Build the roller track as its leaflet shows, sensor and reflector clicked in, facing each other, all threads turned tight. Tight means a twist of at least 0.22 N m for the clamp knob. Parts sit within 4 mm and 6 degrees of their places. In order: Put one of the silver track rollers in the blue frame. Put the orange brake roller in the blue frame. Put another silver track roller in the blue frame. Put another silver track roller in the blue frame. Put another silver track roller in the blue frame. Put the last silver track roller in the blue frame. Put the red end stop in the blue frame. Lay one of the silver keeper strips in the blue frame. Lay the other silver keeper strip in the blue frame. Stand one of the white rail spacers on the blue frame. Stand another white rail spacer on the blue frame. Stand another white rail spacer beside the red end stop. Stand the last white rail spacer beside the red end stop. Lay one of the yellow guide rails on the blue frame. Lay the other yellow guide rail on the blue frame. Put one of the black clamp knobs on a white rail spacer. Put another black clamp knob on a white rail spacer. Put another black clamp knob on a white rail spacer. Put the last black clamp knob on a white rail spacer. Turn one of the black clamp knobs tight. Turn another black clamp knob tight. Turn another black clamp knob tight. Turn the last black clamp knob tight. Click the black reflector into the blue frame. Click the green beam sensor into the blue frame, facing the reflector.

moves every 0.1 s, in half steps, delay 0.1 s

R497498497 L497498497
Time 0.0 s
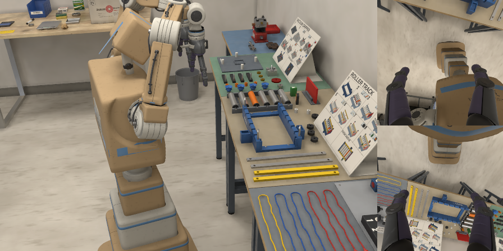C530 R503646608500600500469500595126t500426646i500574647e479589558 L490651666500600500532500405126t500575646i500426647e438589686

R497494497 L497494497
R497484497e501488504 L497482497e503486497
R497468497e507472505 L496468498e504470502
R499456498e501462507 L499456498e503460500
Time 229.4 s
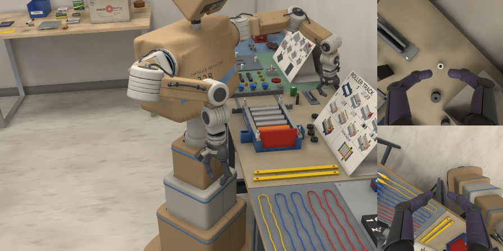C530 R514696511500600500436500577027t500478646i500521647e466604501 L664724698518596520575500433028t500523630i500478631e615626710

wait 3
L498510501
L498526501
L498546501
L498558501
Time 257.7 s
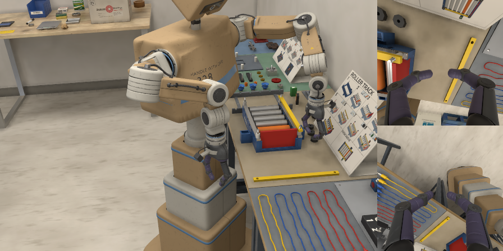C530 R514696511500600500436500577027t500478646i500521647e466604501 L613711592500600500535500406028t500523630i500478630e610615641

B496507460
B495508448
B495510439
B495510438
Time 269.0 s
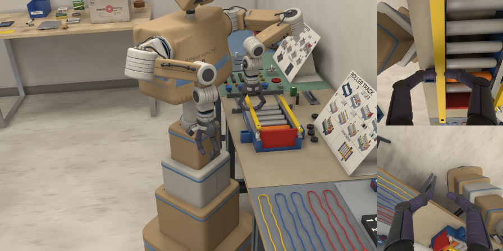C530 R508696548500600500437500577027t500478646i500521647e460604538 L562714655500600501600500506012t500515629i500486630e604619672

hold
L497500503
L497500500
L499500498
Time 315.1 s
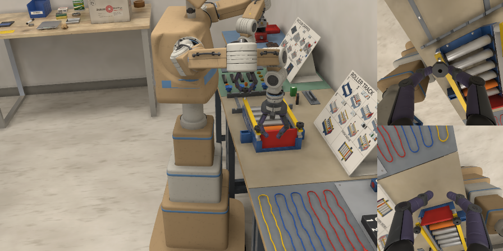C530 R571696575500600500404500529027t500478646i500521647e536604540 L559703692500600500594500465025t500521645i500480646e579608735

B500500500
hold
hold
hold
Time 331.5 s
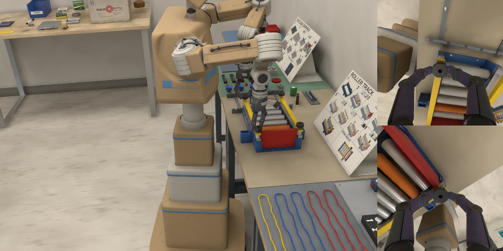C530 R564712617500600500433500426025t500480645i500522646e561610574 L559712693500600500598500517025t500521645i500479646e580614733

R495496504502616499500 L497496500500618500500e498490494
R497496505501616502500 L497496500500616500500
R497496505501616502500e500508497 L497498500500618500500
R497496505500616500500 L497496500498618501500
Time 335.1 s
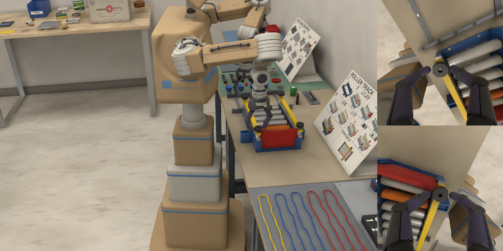C530 R564712617500600500410500456038t500472646i500527646e561610575 L559712693500600500598500478039t500528646i500473646e580614732

R497498500500384500500e499486508 L497496500500382500500
R497498500500384500500 L497498500500384500500
R498496501500386500500 L498498501500386500500
R498496501500384500500 L498498501500382500500e500502503
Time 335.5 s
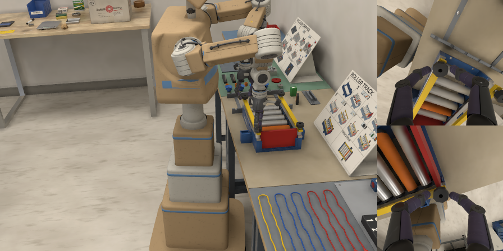C530 R564712617500600500476500403038t500472646i500527646e561607577 L559712693500600500578500562039t500528646i500473646e580615733

R497498500502384499500 L498498501502382499500
R497498500502384499500e499504493 L497496500502384499500
R497498500500384500500t500505500i500496500 L497496500499384498500t500495500i500505500
R497498500499386498500t500510500 L498498501499386498500t500490500
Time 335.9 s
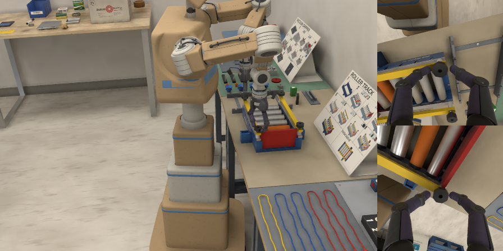C530 R564712617500600500561500420038t500472646i500527646e561606577 L559712693500600501500499600039t500528646i500473646e580616733

R498496501499392498500t500504500 L497498500500390500500t500496500
R498496501500436500500t500504500i500496500 L497498500500434500500t500499500i500505500
R497498500500476500500t500501500i500499500 Lt500496499i500506499
Rt500511497i500487496 L497498500500496500500t500486495i500519493
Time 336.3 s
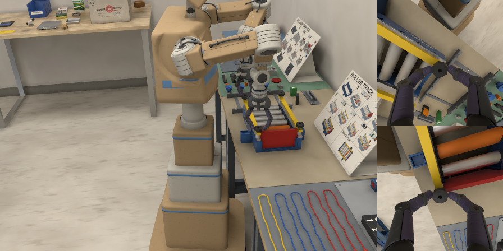C530 R564712617500600500598500479030t500477646i500524646e561605578 L559712693500600500434500575030t500523646i500477647e581618734

Rt500519492i500475490 Lt500477491i500530486
Rt500524489i500467485 Lt500476490i500533484
Lt500476490i500533484
Rt500523490i500467485
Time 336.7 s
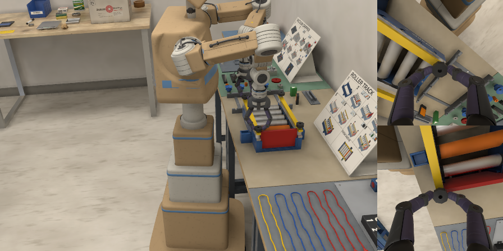C530 R564712617500600500598500481026t500480645i500522646e561605578 L559712693500600500433500574026t500521645i500479646e581618734

R500498500500526500500 L497496500500528500500e499492498
R500498500500574500500 L497496500500574500500
R497496500500604500500 L499496498500604500500
R497498500500614500500e501510489 L499496498500614500500
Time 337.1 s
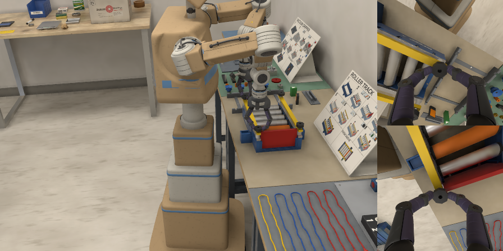C530 R564712617500600500590500457025t500480645i500522646e561606578 L559712693500600500455500589025t500520645i500478646e581617734

R497498500500616500500 L497496500500616500500
R496496501500614500500 L497496500500616500500e499490498
R496498501502614499500 L497496500500616500500
R496498501502614499500e501510492 L497496500500614500500
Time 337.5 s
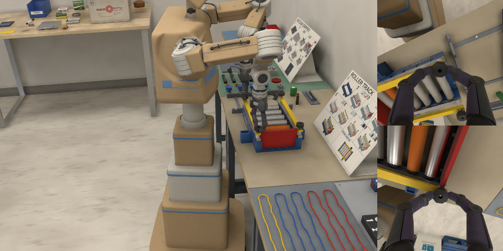C530 R564712617500600499524499403025t500480645i500522646e561608576 L559712693500600500540500592025t500521645i500479646e580616733

R494498502501616502500 L497496500500616500500
R494498502501614502500 L497496500500616500500e499490498
R494498502500616500500 L497496500500618500500
R494498505500614500500 L496496501500616500500
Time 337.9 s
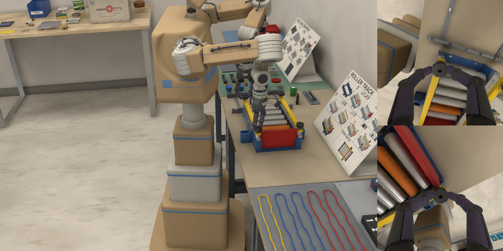C530 R564712617500600500441500419025t500480645i500522646e561611574 L560713693500600500596500527025t500520645i500478646e580614732

R494498505502614499500e500510497 L496496501500616500500e500490500
R495498507503614500500e500508500 L496496501500616500500
R495496507503614500500 L496498501500614500500
R495496507501616502500 L496498501498616501500
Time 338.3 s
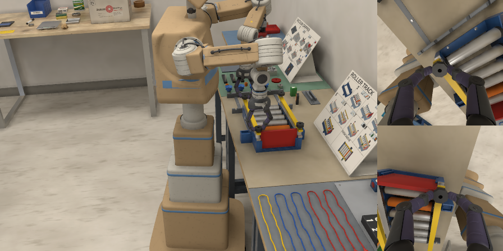C530 R564713616500600500400500493025t500480645i500522646e561613573 L559713693500600500582500443025t500521645i500479646e580612731

R498498507500616500500 L497496503498616501500e498490504
R498498507500616500500 L497496503500618500500
R498496507502614499500 L497496503500616500500
R501498507502614499500e500510497 L497498503500614500500
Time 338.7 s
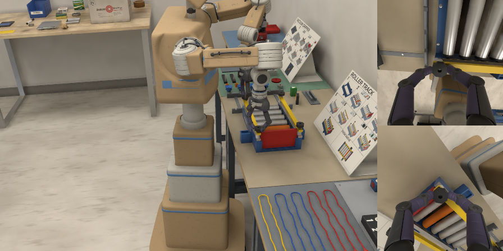C530 R564713616500600499432500573025t500480646i500522646e561616571 L559713693500600500507500400025t500520645i500478646e579611731

R501498507502616499500 L497498503500616500500
R501496507502614499500 L498496501500616500500e499490498
R502498506500614500500 L498496501500616500500
R501498504500616500500e501496504 L498498501500618500500
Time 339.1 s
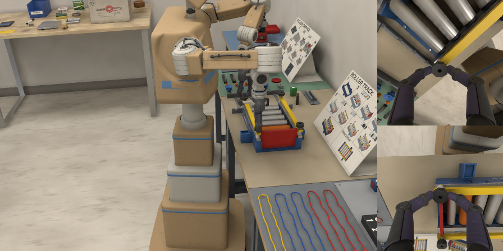C530 R563713617500600500512500599025t500480646i500522646e561619570 L559713693500600500428500431025t500520645i500478646e579610730

R501498504502616499500t500512496i500483494e500490503 L498496501500616500500t500488496i500518494
R503498503502616499500t500501500i500499500 L498496501500616500500t500501500i500501500
R501498502500592500500t500498500i500502500 L498498501500592500500t500502500i500498500e499490498
R500498500500542500500t500497500i500504500 L498498501500540500500t500504500i500496500
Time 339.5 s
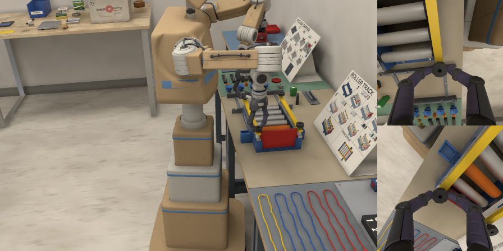C530 R564713617500600500585500553027t500478646i500522646e561619571 L559713693500600500401500513027t500521646i500478647e579608729

Rt500497499i500504500 L498498501500510500500t500503500i500496500
Ri500502500 Li500497500
Ri500501500 Lt500502500
R497496503500472500500t500498500i500501500 L497496500500474500500t500502500
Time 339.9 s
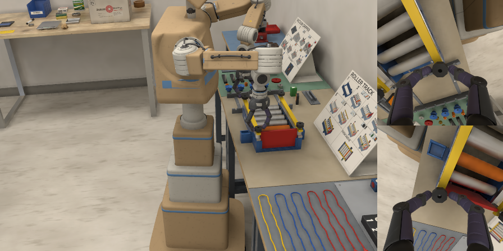C530 R564713617500600500593500537034t500474645i500525646e561619570 L559713693500600500405500531035t500525646i500474647e578607729

R497496503500426500500e501488504 L497496500500426500500t500502500
R497498500500396500500t500498501i500501501 L498498501500396500500
R498498501499386498500i500501501 L498498501500384500500
R498496501499386498500 L498498501500384500500
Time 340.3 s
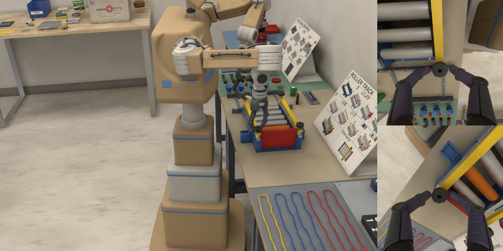C530 R564713617500600500565500576037t500473646i500526646e561618571 L559712693500600500401500484037t500527646i500473647e579608729

R498496501500386500500e499484506 L497498503500386500500e500504503
R497498500500384500500 L496498501502384499500
R497496500500386500500 L497498500502386499500
R497498500500384500500 L498498501500384500500
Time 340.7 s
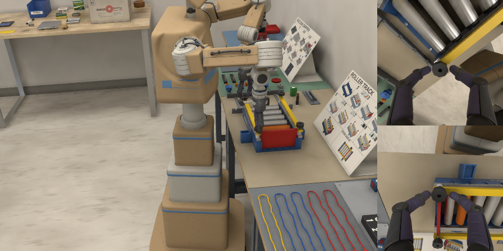C530 R564713617500600500484500599039t500472646i500527647e561615572 L559713693500600500450500414038t500528646i500473647e579609730

R498498501500384500500e500486510 L498498501499382498500
R500496503499384498500 L498498501502382499500
R497496503499384498500 L497496500500384500500e501504504
R497498500500386500500 L497496500500386500500
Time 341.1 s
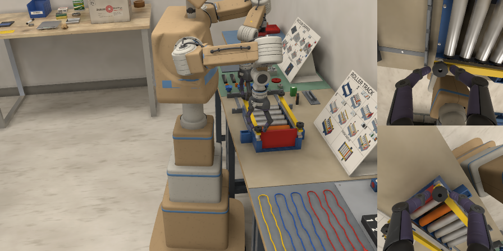C530 R564712617500600500414500550039t500472646i500527647e561612574 L559713693500600500536500407038t500528646i500473647e580612731

R497498500500384500500 L497498500500382500500
R497496500500386500500e499486508 L497498500502384499500e503506503
R498496501500386500500 L498498501502386499500
R498496501499384498500 L498498501500384500500
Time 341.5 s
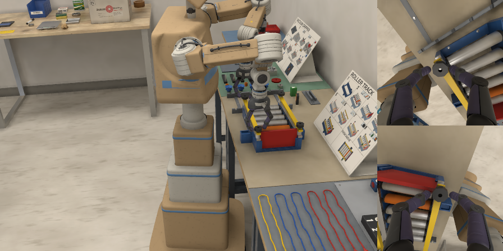C530 R564713617500600500406500466039t500472646i500527647e561610575 L559712693500600500595500468038t500528646i500473647e580613732

R497498500499386498500 L497498500500384500500e501504504
R498498501500384500500 L497498500500382500500
R497498500500384500500e499486508 L497496500500384500500
R497496500500382500500 L497496503500382500500
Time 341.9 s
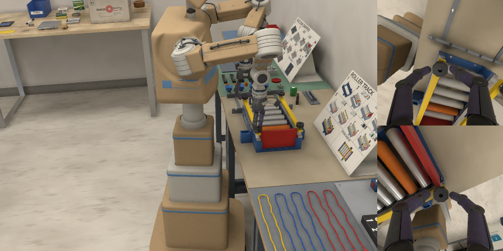C530 R564712617500600500465500406039t500472646i500527647e561607577 L559712693500600500585500553038t500528646i500473647e580614733

R498496501500386500500e500504497 L497498503502386499500
R498498501500386500500 L497498500502384499500
R497498500500386500500 L499498498500384500500e500504503
R497496500500386500500t500505500i500494500 L497498500499386498500t500495500i500505500
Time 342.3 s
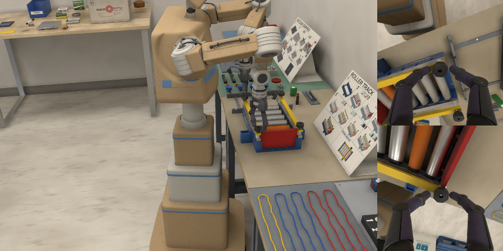C530 R564712617500600500551500414039t500472646i500527647e561606577 L559712693500600501512499599038t500528646i500473647e580616733

R498496501500386500500 L498496501499386498500
R498498501500410500500t500506500i500494500 L498496501500410500500i500505500
R497498500500458500500t500506500i500499500 L498498501500456500500i500505500
R497498500500490500500t500505498i500492497 Lt500496499i500507498
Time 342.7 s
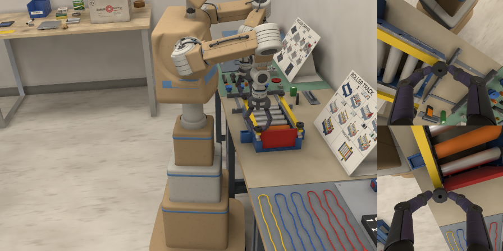C530 R564712617500600500597500477030t500477646i500523647e561604579 L559712693500600500437500578030t500524646i500477647e581617734

Rt500513495i500478492 Lt500487496i500519493
Rt500521490i500467484 Lt500478491i500531486
R498496501500526500500t500523490i500465483 L497498500500526500500t500476490i500533484
R497496500500574500500t500523490 L497498500500574500500t500476490i500534484e500492500
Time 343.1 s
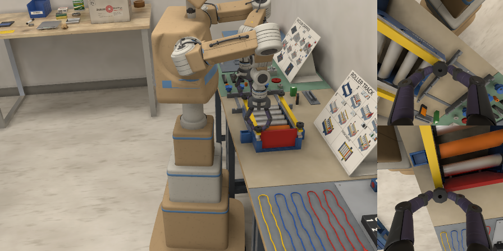C530 R564712617500600500598500482026t500479646i500521646e561604579 L559712693500600500433500575026t500522646i500479646e581618734

R497496500502606499500 L497498500500606500500
R496496501502616499500 L497498500500616500500
R496496501500612500500e501508494 L497498500500614500500t500477490
R497496503500614500500 L497498500500616500500
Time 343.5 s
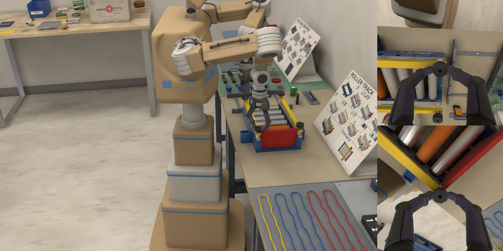C530 R564713617500600500564500423025t500479645i500521646e561607576 L559712693500600500497500600025t500521645i500479646e580616734

R497496503500614500500 L496496501500616500500e499490498
R495496504501616502500 L497498500500618500500
R495496504501616502500 L497498500500616500500
R495496504502616499500e501510494 L497496500500616500500e499490498
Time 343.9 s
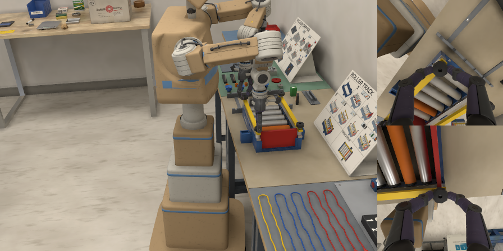C530 R564713617500600500482500402025t500479645i500521646e561609575 L559713693500600500576500565025t500521645i500479646e580615733

R495496504502618499500 L498498501500618500500
R495496504500614500500 L498498501500614500500
R497496505501616502500 L497498500500618500500e499490496
R497496505501614502500 L497498500500616500500
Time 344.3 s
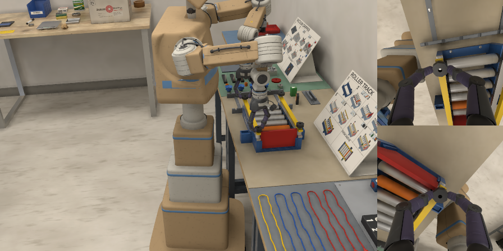C530 R564713616500600500412500452025t500479645i500521646e561612573 L559712693500600500599500483025t500521645i500479646e580614732

R497496505500614500500e502508499 L498498501500616500500
R498496507500614500500 L497498503498616501500
R498496507502616499500 L497498503498616501500
R498496507502616499500 L498498501500616500500
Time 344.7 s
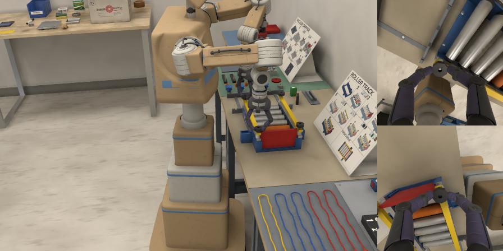C530 R564713616500600499407500536025t500479645i500521646e561614572 L559713693500600500550501413025t500521645i500479646e580612731

R499496506500614500500e500508500 L497498500499616498500e498490494
R499496506500616500500 L498498501497618500500
R499496506502618499500 L498498501500618500500
R501496504502616499500 L498498501500616500500
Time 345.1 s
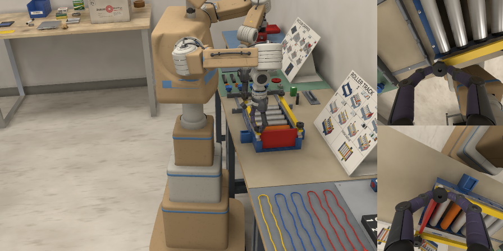C530 R563713617500600500468500595025t500479645i500521646e561617571 L559713693500600500464500407025t500521645i500479646e579610731

R501496504500616500500e500506500 L498498501500618500500e497490497
R501496504500616500500 L498498501500618500500
R500496503502616499500t500512496i500482494e499494506 L498498501500618500500t500488496i500518493
R501496502502618499500t500501500i500500501e499488506 L498498501500618500500t500499500i500501500
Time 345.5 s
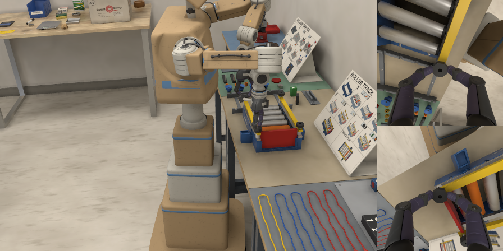C530 R564713617500600500552500585025t500479646i500521646e561619571 L559713693501600500405501469025t500521645i500479646e579608729

R500496503500588500500t500498500i500502500 L498498501500588500500t500502500i500498500
R498496501500544500500t500497500i500504500 L497498500501544502500t500504500i500496500
Rt500497499i500504499 Li500496500
Li500497500
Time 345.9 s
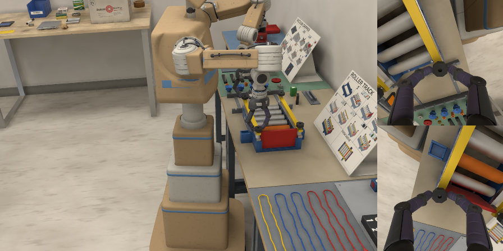C530 R564713617500600500593500538031t500476646i500523647e561618571 L559713693500600500405500531031t500524646i500476646e579607729

R497498500500500500500i500503500 Lt500501500i500498500
R497498500500474500500t500499500 L497496503499476498500t500502500
R498498501500428500500t500499501 L498496501499430498500i500499500
R498498501500398500500t500499501 L498498501500398500500
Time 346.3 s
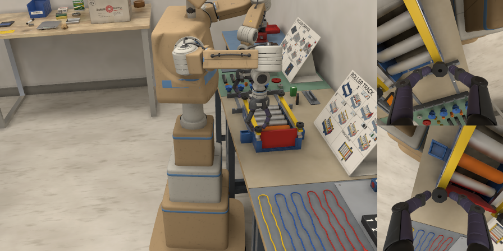C530 R564713617500600500590500545036t500474645i500527646e561618571 L559713693500600500403500524036t500526646i500473647e579607729

R497496500499390498500e501486507 L498498501500390500500e501506504
R497496503499388498500t500499500 L497498500500388500500
R497498503500386500500 L496498501500388500500
R498498501500388500500e500488503 L497498503500390500500
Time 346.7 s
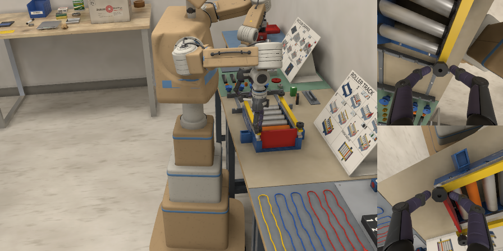C530 R564713617500600500529500596038t500472646i500527646e561616572 L559713693500600500416500446038t500528646i500473647e579609730

R497498500500386500500 L498498501500386500500
R497496500500390500500 L497498500502390499500e503504503
R498496501499388498500 L497498500502390499500
R498498501499386498500e501486507 L497498500500388497500
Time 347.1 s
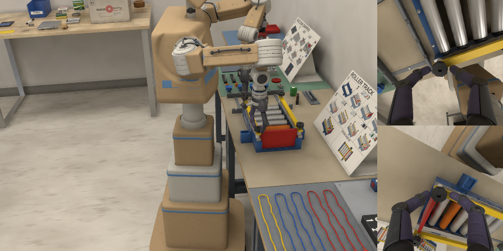C530 R564713617500600500448500585039t500472646i500527646e561613573 L559713693499600500484500401038t500528646i500473647e579611731

R498498501500386500500 L498498501499388498500
R497496500500388500500 L498498501500390500500e501502504
R497498500499388498500 L498498501500388500500
R497498500499388498500 L497498500500388500500
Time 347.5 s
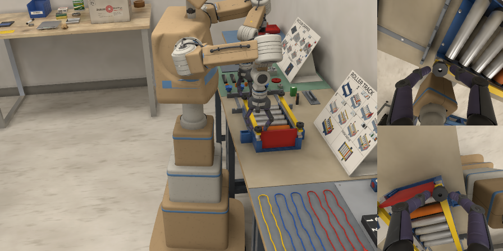C530 R564713617500600500401500516039t500472646i500527646e561611574 L559713693500600500563500422038t500528646i500473647e580612732

R498498501500388500500e499486508 L497498500500388500500
R498496501500386500500 L498498501500386500500
R498496501500386500500 L498496501500388500500
R497498500499388498500 L497496500500390500500e499502498
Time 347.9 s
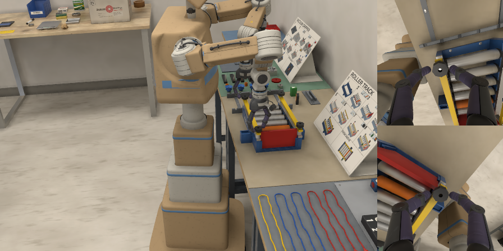C530 R564713617500600500423500436039t500472646i500527646e561608576 L559713693500600500600500497038t500528646i500473647e580614733

R497498500499388498500 L496498501502390499500
R497498500500390500500 L497498500500390500500
R498498501500388500500e500504497 L497498500500390500500
R498496501500386500500 L498498501500388500500
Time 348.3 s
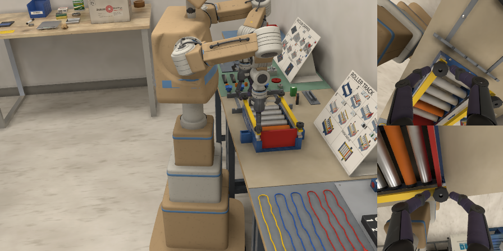C530 R564713617500600500498500400039t500472646i500527646e561606577 L559713693500600500569500572038t500528646i500473647e580615733

R497498500500386500500 L498498501500388500500
R497498500500388500500t500505500i500495500 L498498501500390500500t500496500i500505500e500502503
R498496501500390500500 L497498500500390500500
R498496501500416500500t500505500i500495500 L497498500500414500500t500496500i500505500
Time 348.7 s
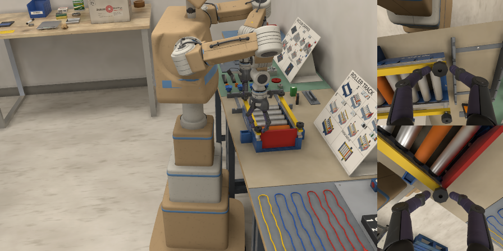C530 R564713617500600500575500434037t500473646i500526646e561605578 L559713693500600500491500600037t500527646i500474647e580617734

R497498500500456500500t500505500i500495500 L497498500500456500500t500496500i500505500
Rt500502500i500499500 Lt500496500i500501500
Rt500508497i500487496 Lt500497499i500506498
Rt500517493i500474489 Lt500488496i500519493
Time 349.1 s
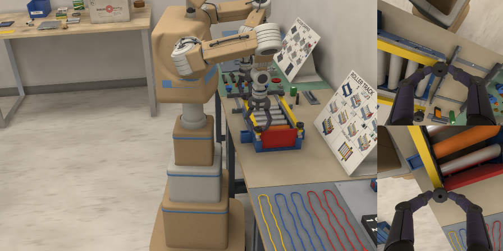C530 R564713617500600500595500467029t500478646i500523647e561604579 L559713693500600500454500589029t500523646i500477647e581617734

R498498501500526500500t500523490i500465483 L498498501499524498500t500480492i500531486
R498498501500568500500 L498498501500564500500t500477490i500533483
R497498500500596500500t500523490e501508494 L498496501500592500500t500477490i500534484
R496496501500604500500 L498496501500602500500
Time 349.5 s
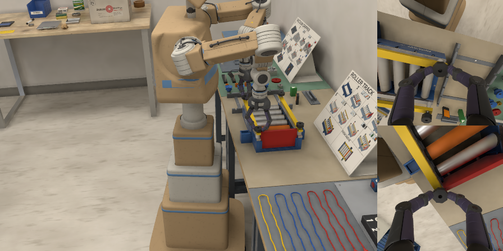C530 R564713617500600500584500446025t500479645i500521646e561605578 L559713693500600500475500597025t500521645i500480646e581617734

R497496503500606500500 L498496501500604500500e499490498
R496498501500606500500 L497496500500602500500
R496498501500608500500 L497496500499604498500
R497496503500606500500 L498496501499602498500
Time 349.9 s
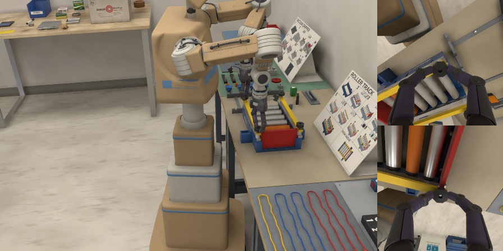C530 R564713617500600500519500402025t500480645i500521646e561608576 L559713693500600500550500587025t500521645i500480646e580616733

R495496504500604500500e502508496 L498496501500602500500e496490495
R495498504502606499500 L497496500500602500500
R495498504502606499500 L497496500500600500500
R495496504500604500500 L497496500500602500500
